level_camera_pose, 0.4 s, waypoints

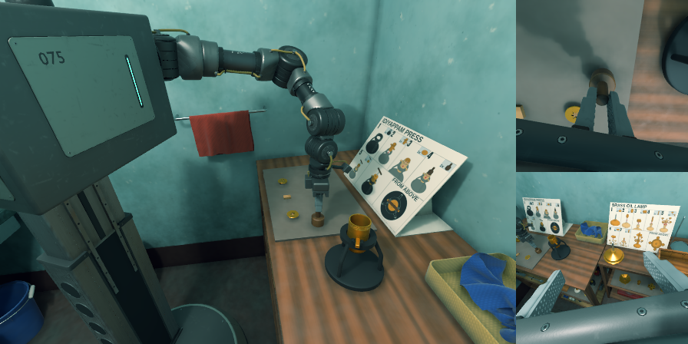R -79 59 -103, 78 47 42, 51 -7 -86, 110. L 161 500 654, 0 100 0, -13 0 -99, 16. Base. Camera 586, -4 48 88, 100 8 0
R480515224578547542551493414110 L540625413500600500487500401016 B500500500

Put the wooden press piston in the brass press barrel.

L541615412500600500485500401000
